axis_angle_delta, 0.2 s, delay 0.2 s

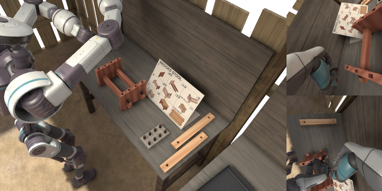R 673 192 422, -42 -63 -65, 60 35 -72, 14, tips 21 34 153, 23 82 155, 9 54 93. L 627 166 273, 39 33 -86, -77 63 -10, 0, tips 25 -43 133, 28 -69 135, 9 -56 79. Base. Camera 52 -949 1323, 37 48 -79, 79 -62 0

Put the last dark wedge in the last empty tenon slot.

right position: 0.4 1.1 -7.9; rotation: -0.75 0.59 0.31 4.4; gripper: 1.4; thumb: 0.0 0.0 0.0; index: 0.0 0.0 0.0; middle: -0.1 0.0 0.0
left position: 0.2 -1.8 -2.0; rotation: 0.46 -0.19 -0.87 16.3; gripper: 0.0; thumb: 0.1 -0.6 -0.2; index: 0.1 0.7 -0.3; middle: 0.0 0.0 0.0
base: 0.0 0.0 0.0
